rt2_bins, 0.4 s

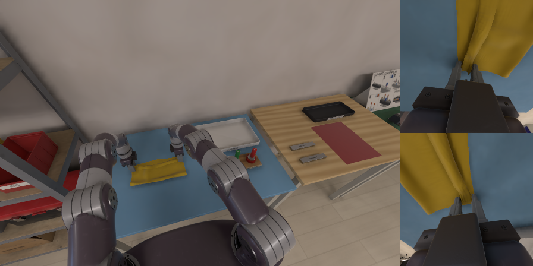R 576 -34 16, -5 -1 -100, 100 -5 -5, 26. L 575 238 15, -6 0 -100, -100 4 6, 25. Base. Camera 21 -18 827, 65 -16 -74, -24 -97 0

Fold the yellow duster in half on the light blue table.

0 129 128 126 129 126 128 211 129 128 128 129 125 128 208 128 128 128
